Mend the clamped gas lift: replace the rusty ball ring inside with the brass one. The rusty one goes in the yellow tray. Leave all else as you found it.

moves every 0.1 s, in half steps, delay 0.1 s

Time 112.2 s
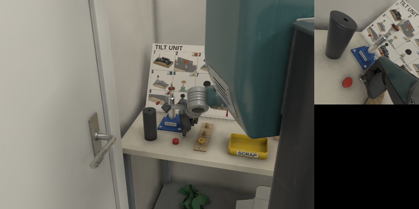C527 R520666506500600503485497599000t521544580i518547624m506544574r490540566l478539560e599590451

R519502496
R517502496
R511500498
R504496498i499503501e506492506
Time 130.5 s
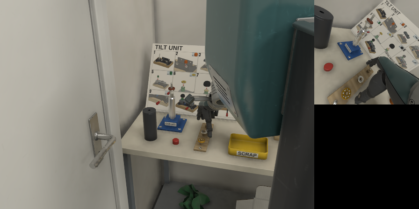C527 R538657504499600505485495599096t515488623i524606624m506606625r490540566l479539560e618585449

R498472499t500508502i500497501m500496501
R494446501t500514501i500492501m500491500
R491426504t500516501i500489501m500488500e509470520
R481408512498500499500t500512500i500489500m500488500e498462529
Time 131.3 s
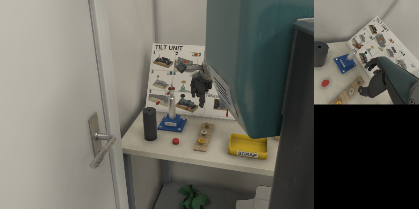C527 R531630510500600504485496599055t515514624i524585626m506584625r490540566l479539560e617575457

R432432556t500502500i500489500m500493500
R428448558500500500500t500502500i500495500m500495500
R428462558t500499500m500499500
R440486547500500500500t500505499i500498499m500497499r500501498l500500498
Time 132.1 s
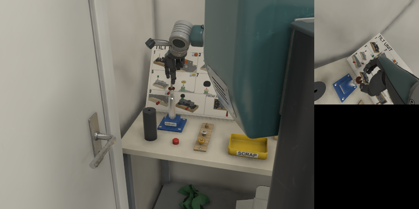C527 R509619529500600502485498599035t515522624i524571625m506572625r490540565l479539559e589567466

R499534497t500499500i500501500m501500500l500500501
R499532497500500500500e493508496
R499524497m500501500
R499512497
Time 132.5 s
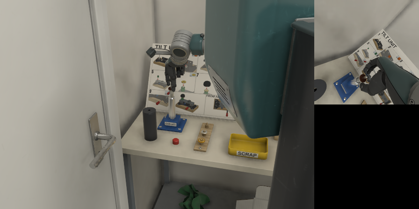C527 R509627529500600502485498599035t515522624i524572626m507572625r490541566l478539560e588570464

hold
hold
hold
R497498498
Rt500503500i500497500m500498500
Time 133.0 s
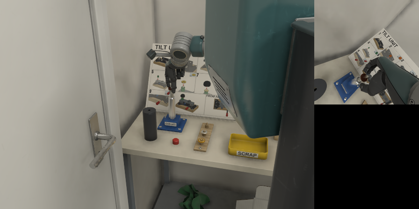C527 R509627529500600503485497599035t515522624i524572626m506572625r490541566l478539560e588570464

R497496498t500505500i500494500m500495500
Rt500505500
Rt500505500i500494500m500495500
Rt500505500i500494500m500495500
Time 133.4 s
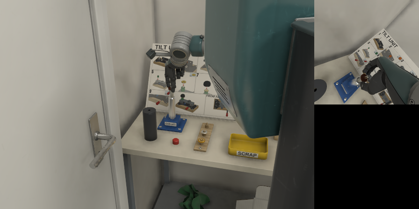C527 R509627529500600502485498599026t515526625i524567626m506568625r490541566l478539560e588570464

Rt500499500i500494500m500495500
Rt500499500i500494500m500495500
Ri500499499m500495500
Rm500495500
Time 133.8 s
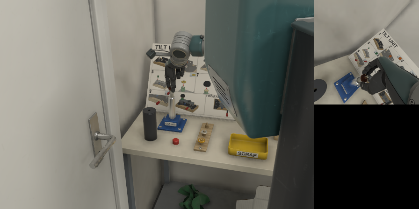C527 R509627529500600503485497599021t515525625i524561626m506562625r490541566l478539560e588570464

Rt500504499i499497499m500500499
Rt501509498i499494499m500499499r500500499l501500499
Rt501510498i499493499m500497498r500500497l501500497
hold
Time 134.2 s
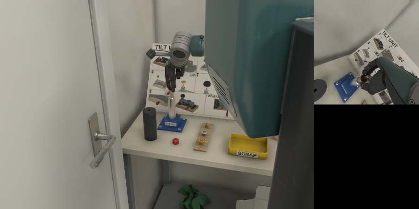C527 R509627529500600503485497599019t515527624i524561626m506561625r490541565l479539558e588570464

Rr500500497l500500497
Rr500500497
Rl500500498
Rr499500497l500501498
R499498497
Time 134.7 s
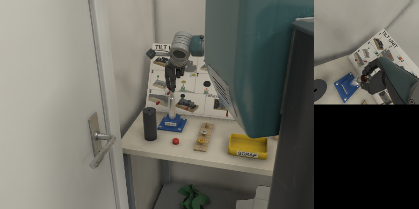C527 R509627529500600503485497599019t515527625i524560626m506561625r491540561l479539555e588570464

R499484497
R499468497r500501499l500501498
R499458497
R502456494
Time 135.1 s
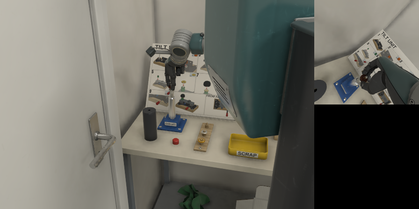C527 R509624529500600502485498599019t515527625i524561626m506561625r490541559l478540553e588569465

R517466485500498500500t501508498r500501499
R535478470500496500500
R559496455500496500500e575504493
R575508441500494500500e594506486
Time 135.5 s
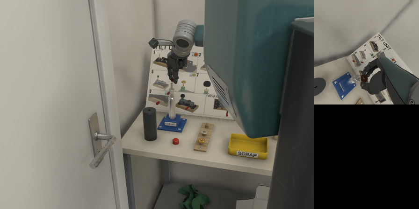C527 R514617525500600503483497599019t515527624i524560626m506561625r490542558l478541552e599568465

R584518435500492500500t501510498i499493498r500501499
R584524435498492499500t501511498m500496499l500501499
R583528436498492499500r500501499
R581532435498492499500
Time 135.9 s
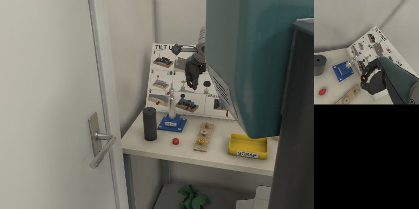C527 R530620514499600503479497598018t514527625i525560626m506561625r490543557l478541552e615570460

R581534435498492499500t502511497i498493497r500500499
R582536438500494500500e587496448
R579540439500494500500
R579544439498492499500
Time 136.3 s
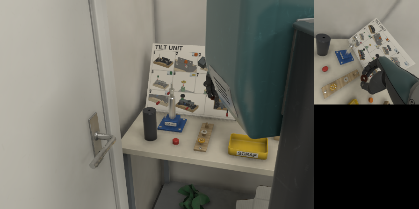C527 R550628500499600503473497596018t514527624i524560625m506561625r490543556l478542551e639570447

R576550439498492499500
R573554444500492500500
R564560451500492500500
R554564459500494500500
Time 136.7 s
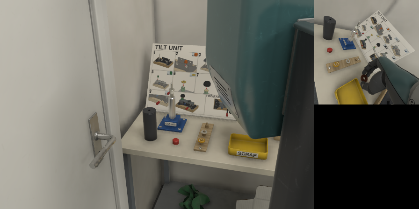C527 R564638489499600503469497595018t514527624i524560625m506561625r490543556l478542551e649570437

R535560470498496499500
R518548483498496499500e506504487
R504526493500498500500e501500498
hold
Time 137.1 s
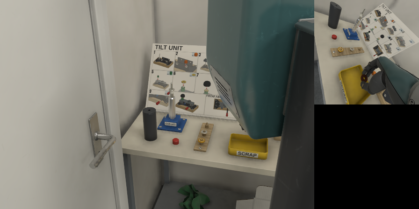C527 R573651483499600502465498593018t514527624i524560625m506561625r490543556l478542551e654570431

hold
hold
hold
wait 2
R503520495
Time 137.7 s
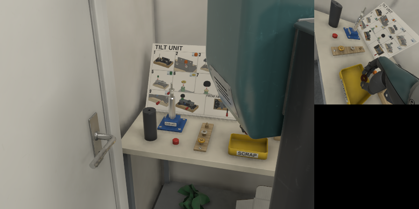C527 R573651483499600502465498594018t514527624i524560625m506561625r490543556l478542551e654570431

R507542493
R506552494
R501546498
R499538497
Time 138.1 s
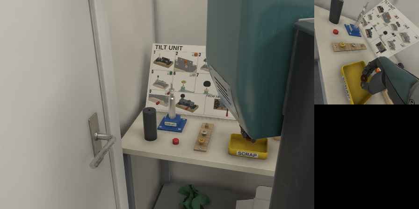C527 R574658482499600502465498594018t514527624i524560625m506561625r490543556l478542551e653573430

R498528496t502508498i499494498
R499516497t501503500i500498500m500499500
R498506499t500499500i500501500m500501500
Ri500501500m500502500
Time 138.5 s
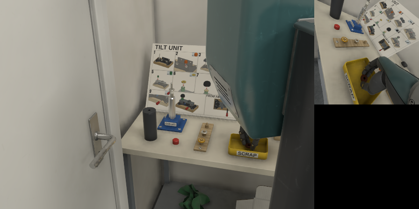C527 R574664482499600502465498594019t515526625i524560625m506561625r490543556l478542551e651577429

Rt500499500i500502500m500502500
Rt500498500i500503500m500503500
Rt500495500i500507500m500507500r500499501l500499501
Ri499509500m500508500r500497503l500500503
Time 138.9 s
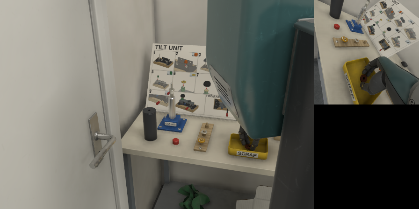C527 R574665482499600502465498594023t515525625i525563626m506563626r490543556l478542551e651577429

R499496497t500502500i499503500m500503500r500498506l500499504
R499486497t501500500i499504500m500504500l501498506
R498472499r500500503
R498460499r500500502l500500502
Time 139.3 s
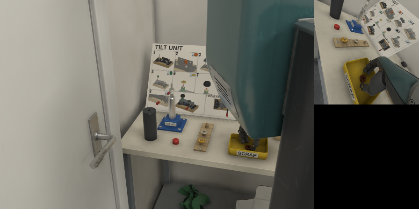C527 R574664482499600502465498594032t515523625i524570626m506570626r490540561l478540556e651576429

R497456498t500499500r500500502l500500502
R481458500500502500500r500500502e501484513
R461462506500506500500r500500502
R431472511500510500500r500500502
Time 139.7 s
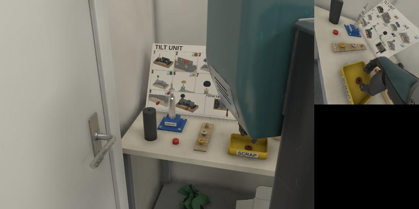C527 R573655482499600502465497594036t515521625i523572626m506573626r490540564l478540559e653573430

R410482514500512500500
R399492517501514498500e421546547
R396498519501514498500e410546545
R397508518500514500500e404544539
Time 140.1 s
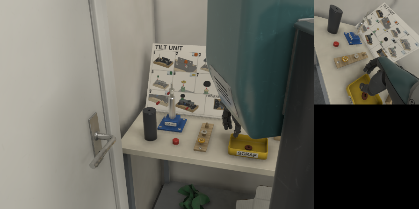C527 R556651486499600502473498596036t515521625i523572626m506573626r490540566l478540559e641580438

R405516516500514500500e406542528
R427526511502512501500e421536516
R449534506502510501500
R476536501
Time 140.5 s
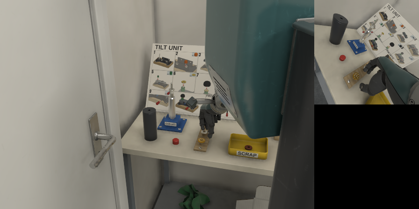C527 R537654489500600502483498598036t515521625i523572626m506573626r490540566l478540559e622589444

R491530499
R500524500
R498520499
hold
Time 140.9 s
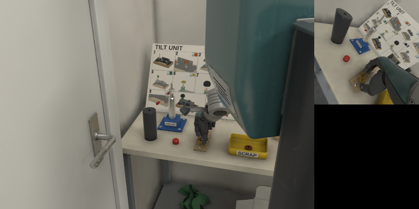C527 R534661490499600503485497599036t515521625i523572626m506573626r490540566l478540559e617592443

hold
hold
R499500497
hold
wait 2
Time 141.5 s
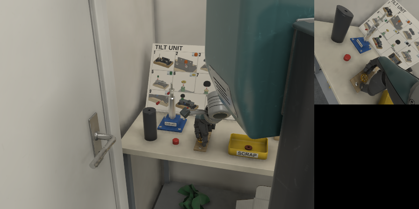C527 R534662490499600503485497599036t515521625i523572626m506573626r490540566l478540559e617593443

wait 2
R497498498
Rt500504500i500496500m500497500
Rt500506500i500494500m500494500
Ri500494500
Rt500505500i500494500m500494500
Rt500502500i500494500m500494500
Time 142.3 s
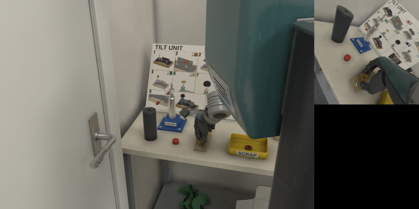C527 R534662490499600503485497599025t515526625i523566626m506567626r490540566l478540559e617593443

Rt500500499i500494500m500494500
Ri500498500m500494500
Rt500502499i500497499m500499499
Rt500508499i500496499m500499499r500500499
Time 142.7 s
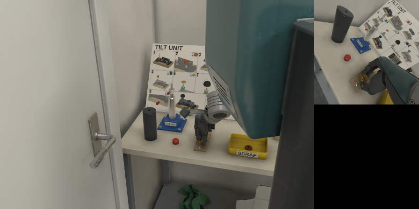C527 R534662490499600503485497599021t515525624i524562626m507561626r490540566l478540559e617593443

Rt501513498i499495498m500497498r500500497l501500498
hold
Rt501510498i499494498m499496498r500500497l501501497
Rm499495498r500500497
